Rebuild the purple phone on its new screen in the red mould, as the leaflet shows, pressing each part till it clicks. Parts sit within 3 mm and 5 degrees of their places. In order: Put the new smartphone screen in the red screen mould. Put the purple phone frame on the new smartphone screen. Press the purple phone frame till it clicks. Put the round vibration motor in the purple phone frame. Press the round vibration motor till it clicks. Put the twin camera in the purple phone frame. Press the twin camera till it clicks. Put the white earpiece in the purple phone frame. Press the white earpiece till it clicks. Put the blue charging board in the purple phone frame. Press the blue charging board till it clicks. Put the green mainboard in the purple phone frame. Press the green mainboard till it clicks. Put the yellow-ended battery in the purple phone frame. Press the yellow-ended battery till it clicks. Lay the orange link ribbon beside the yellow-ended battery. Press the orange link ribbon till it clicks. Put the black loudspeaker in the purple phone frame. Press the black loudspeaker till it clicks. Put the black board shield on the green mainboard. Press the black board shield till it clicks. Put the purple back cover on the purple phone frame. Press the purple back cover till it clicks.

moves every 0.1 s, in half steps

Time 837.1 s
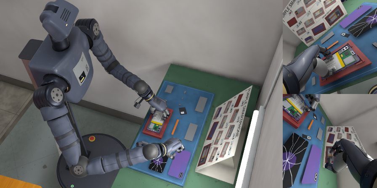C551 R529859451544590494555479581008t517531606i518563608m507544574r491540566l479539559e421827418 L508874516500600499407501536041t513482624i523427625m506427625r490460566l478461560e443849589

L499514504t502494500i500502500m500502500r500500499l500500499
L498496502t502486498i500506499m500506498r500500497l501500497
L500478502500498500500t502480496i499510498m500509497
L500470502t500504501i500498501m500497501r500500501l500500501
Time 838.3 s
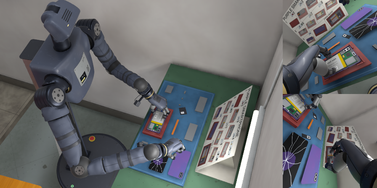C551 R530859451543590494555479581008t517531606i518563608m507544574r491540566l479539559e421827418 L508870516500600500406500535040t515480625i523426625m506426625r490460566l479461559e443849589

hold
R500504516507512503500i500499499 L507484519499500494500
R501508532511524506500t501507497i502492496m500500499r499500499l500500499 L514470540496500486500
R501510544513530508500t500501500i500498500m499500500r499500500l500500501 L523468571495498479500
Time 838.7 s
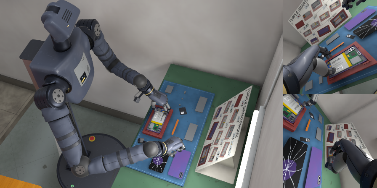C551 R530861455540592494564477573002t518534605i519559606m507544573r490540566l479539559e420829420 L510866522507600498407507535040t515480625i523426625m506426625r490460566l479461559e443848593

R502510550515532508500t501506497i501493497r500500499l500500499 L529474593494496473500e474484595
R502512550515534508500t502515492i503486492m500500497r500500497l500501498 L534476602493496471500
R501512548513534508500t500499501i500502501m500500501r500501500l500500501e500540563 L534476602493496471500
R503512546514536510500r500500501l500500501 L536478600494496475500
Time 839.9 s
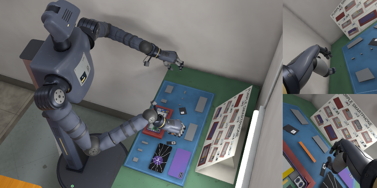C551 R530869487516599497599484499003t518534606i519560607m506544574r490540566l479539559e426843453 L535850586543590502413541527040t515480625i523426625m506426625r490460566l479461559e431823642

R501512548508536511500e537488529 L524484563506496499500
R501512548505536509500e536488537 L513490534504498499500
R501514548505538509500e532490552 L504496512
R503514546506536511500e533486556
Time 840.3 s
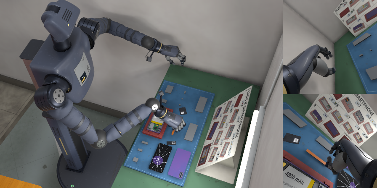C551 R530872497508600499595492471003t518534606i519560607m506544574r490540566l479539559e434841462 L538848593543590504412540527040t515480625i523426625m506426625r490460566l479461559e432817646

R503514544504534512500e536482547
R501526532501524508500e528482524
R500536516501514504500e517488505
R499526504e508494497
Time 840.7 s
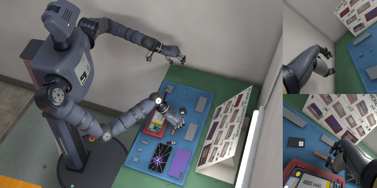C551 R530878503503600499590497456003t518534606i519560607m506544574r490540566l479539559e440837468 L538848593543590504412540527040t515480625i523426625m506426625r490460566l479461559e432817646

R498510500 L500500498
hold
hold
hold
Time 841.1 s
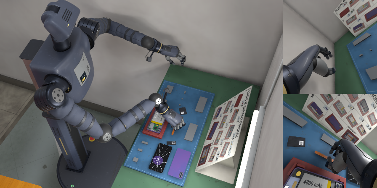C551 R530878503503600499590497457003t518534606i519560607m506544574r490540566l479539559e440837468 L538848593543590505412540527040t515480625i523426625m506426625r490460566l479461559e432817646

hold
hold
R502512498e505496493
R502524498e510492486
R502526498500502500500e510492486
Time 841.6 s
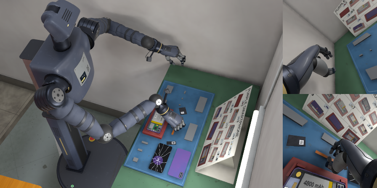C551 R530881503503600499590497457003t518534606i519560607m506544574r490540566l479539559e441836466 L538848593543590505412540527040t515480625i523426625m506426625r490460566l479461559e432817646

R500522498e507494491
R500512500e503498493
hold
Rt500499501
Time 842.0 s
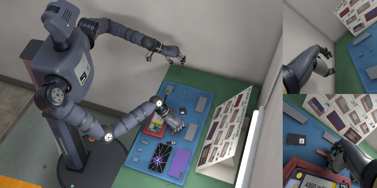C551 R531884503503600499590497456003t518534605i519560607m506544574r490540566l479539559e442836465 L538848593543590504412540527040t515480625i523426625m506426625r490460566l479461559e432818646

Rt500503501i500496500
Rt500504501
Ri500495500
Ri500495500
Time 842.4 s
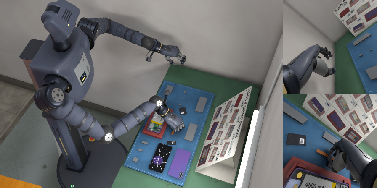C551 R531884503503600499590497456000t518538605i519556608m506544574r490540566l479539559e442836465 L538848593543590504412540527040t515480625i523426625m506426625r490460566l479461559e432817646

Rt500501501i501495500
hold
Rt500502501i500499500
Rt500502501
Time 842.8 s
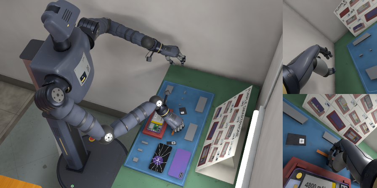C551 R531884503503600499590497456000t518540605i519553608m506543574r490540566l479539559e442836465 L538848593543590505412540527040t515480625i523426625m506426625r490460566l479461559e432817646

Rt500503501i500501500
Rt500498500i500499499
Rt500500499i501496498m500500498r500500498l500500499
Rm500500497r500500497l500500498
Rm500500497r500500497l501500497
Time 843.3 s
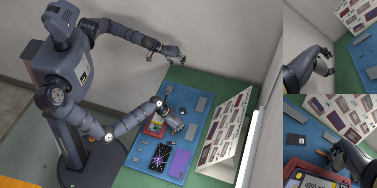C551 R531884503503600499590497456000t518541605i520552608m506544572r490540564l478539558e442836465 L538848593543590505412540527040t515480625i523426625m506426625r490460566l479461559e432817646

R498496500t500500501i500498499l501500498
R498484500t500497501i499502499m500500501r500500501l501500500e510490486
R500474500t500495501i499507500m500500502r500500502l500500502e517484479
R502470498t500494501i499508500m500500502
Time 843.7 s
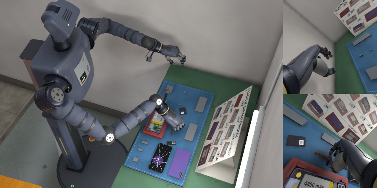C551 R530880503503600499590497456000t518537606i519556607m506544572r490540564l479539558e444834463 L538848593543590505412540527040t515480625i523426625m506426625r490460566l479461559e432817646

R500476498m500500502r500500502l500500502
hold
hold
hold
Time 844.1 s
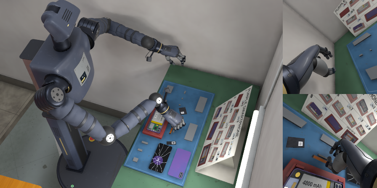C551 R530878503503600499590497456003t518534606i518560608m506544574r490540566l479539559e444833462 L538848593543590504412540527040t515480625i523426625m506426625r490460566l479461559e432817646

hold
hold
hold
R501488504500492500500t500495500i499504500
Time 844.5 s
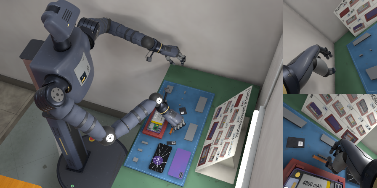C551 R530878503503600499590497456003t518534606i518560608m506544574r490540566l479539559e444833462 L538848593543590505412540527040t515480625i523426625m506426625r490460566l479461559e432817646

R501478506498482500500
R501482506498472500500
R501494508496466503500t500499500
R501498508496462503500
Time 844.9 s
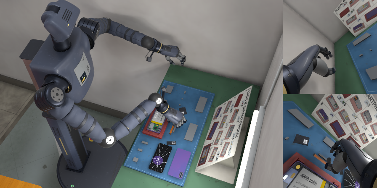C551 R531875504502600497597497477010t518529606i518564608m506544574r490540566l479539559e445832458 L538848593543590505412540527040t515480625i523426625m506426625r490460566l479461559e432817646

R502498510498462502500
R500500510498462502500
R500500512498462502500e508486474
R502500510498462502500
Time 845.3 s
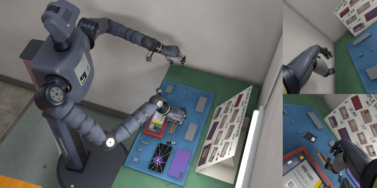C551 R531875507501600496600499506010t518529606i518564608m506544574r490540566l479539559e446830453 L538848593543590504412540527040t515480625i523426625m506426625r490460566l479461559e432817646

R501498508498462502500
R501500508499462504500
R502500510499462504500
R502500512499464504500
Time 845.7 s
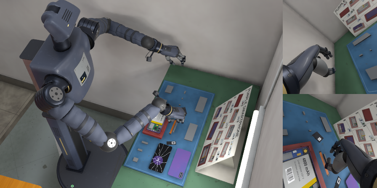C551 R531875509500600494594502534010t518529606i518564608m506544574r490540566l479539559e448827449 L538848593543590505412540527040t515480625i523426625m506426625r490460566l479461559e432817646

R502498510498464502500
R501500508499462504500
R502498510499462504500
R500498510499462504500
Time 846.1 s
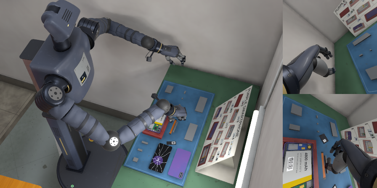C551 R531874511499600493581505558010t518529606i518564608m506544574r490540566l479539559e451823448 L538848593543590505412540527040t515480625i523426625m506426625r490460566l479461559e432817646

R500500510499462504500
R502500510499462504500
R502498510501462504500
R502500510501462504500
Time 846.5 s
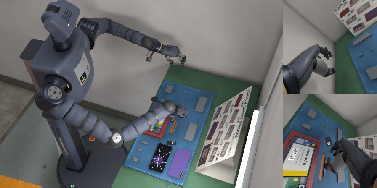C551 R532874513498600492561508579010t518529606i518564608m506544574r490540566l479539559e455819450 L538848593543590505412540527040t515480625i523426625m506426625r490460566l479461559e432817646

R502500510499462504500
R500504510499464504500
R501510508499468504500
R501526506499478504500
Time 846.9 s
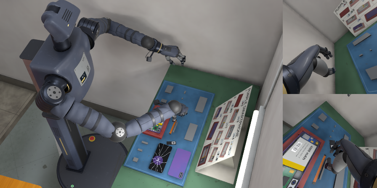C551 R532876515497599490540510591010t518529606i518564608m506544574r490540566l479539559e459816455 L538848593543590505412540527040t515480625i523426625m506426625r490460566l479461559e432817646

R501536504500488502500
R498528500
hold
hold
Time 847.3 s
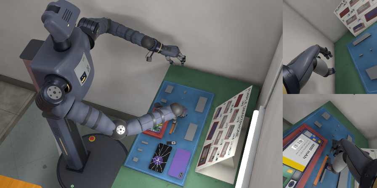C551 R532881515496599490537510592010t518529606i518564608m506544574r490540566l479539559e459817459 L538848593543590505412540527040t515480625i523426625m506426625r490460566l479461559e432817646

R500500498
hold
hold
R500512500
R498524500498502500500e503496506
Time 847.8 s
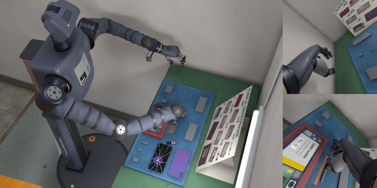C551 R532883515496599490537510592010t518529606i518564608m506544574r490540566l479539559e459817460 L538848593543590505412540527040t515480625i523426625m506426625r490460566l479461559e432817646

R498522498e504492501
R499512496e504494497
R497506492e499500492
R494506489e496502488
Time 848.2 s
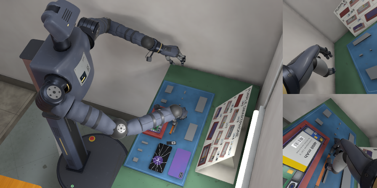C551 R531885515497599490538511592010t518529606i518565607m506544574r490540566l479539559e460816459 L538848593543590504412540527040t515480625i523426625m506426625r490460566l479461559e432817646

R492506487500496502500
R490506485500490502500
R489506483500488500500
R490506485498488500500
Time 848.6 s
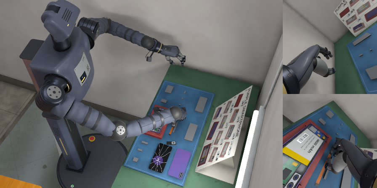C551 R530885513497600490532510594010t518529606i517565607m506544574r490540566l479539559e459816457 L538848593543590504412540527040t515480625i523426625m506426625r490460566l479461559e432817646

R488506486498486500500
R487506484498486502500
R487506484498486502500i500499501
R489506483498484500500
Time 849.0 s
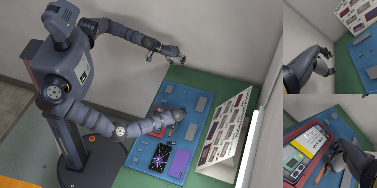C551 R528885510498599490522510597010t518529606i517565608m506544574r490540566l479539559e459816456 L538848593543590504412540527040t515480625i523426625m506426625r490460566l479461559e432817646

R490506485498484500500
R487506484498484502500
R487506484498484502500i500498500
R490506485500486500500
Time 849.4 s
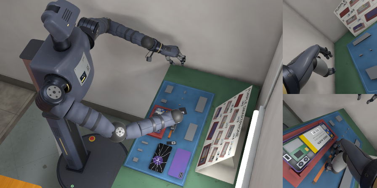C551 R526884508499599490511510599010t518529606i517565608m506544574r490540566l479539559e459816455 L538848593543590504412540527040t515480625i523426625m506426625r490460566l479461559e432817646

R493506491500490500500
R495504495
R498500498
R500494500i500499501
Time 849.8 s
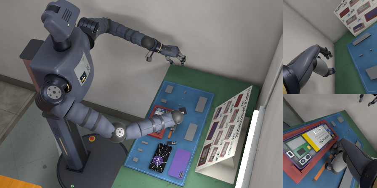C551 R526884507499599490508510599010t518529606i518564608m506544574r490540566l479539559e459816455 L538848593543590504412540527040t515480625i523426625m506426625r490460566l479461559e432817646

R502486500504500499500
R502480498510500498500
R499480496514500500500i500501499
R500482498514500500500
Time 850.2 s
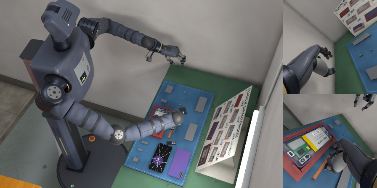C551 R526880507500600497508503600009t518529606i518564608m506544574r490540566l479539559e458816452 L538848593543590504412540527040t515480625i523426625m506426625r490460566l479461559e432817646

R500490500
hold
hold
hold
hold
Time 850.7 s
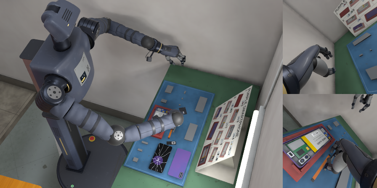C551 R526880507500600499508501600010t518529606i518565608m506544574r490540566l479539559e458816451 L538848593543590505412540527040t515480625i523426625m506426625r490460566l479461559e432817646

R500474498500504500500t499495500i499504500
R499454496500508500500t498488501i498512500
R500462490500520498500t497483509i498520511
R500484484500532498500t498482515i498522517
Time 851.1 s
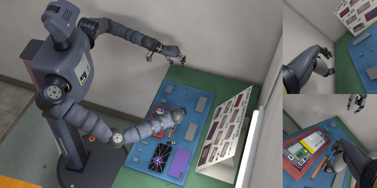C551 R526873506500600499515501599026t516519609i516577611m506544574r490540566l479539559e456816446 L538848593543590504412540527040t515480625i523426625m506426625r490460566l479461559e432817646

R499496482502538500500t500485515i499515514e477508457
R500500484502538500500t502491509
R500500484500536498500t501497503
R500500486500536498500t500498501
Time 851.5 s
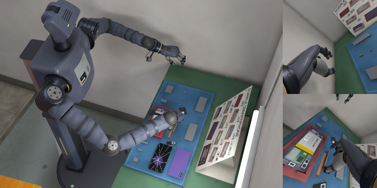C551 R526873503501600499542500591049t516504624i515592625m506544574r490540566l479539559e452817438 L538848593543590504412540527040t515480625i523426625m506426625r490460566l479461559e432817646

R500500484500538500500t499498500
R500500484500538500500
R502500484500538498500
R501500482502538498500
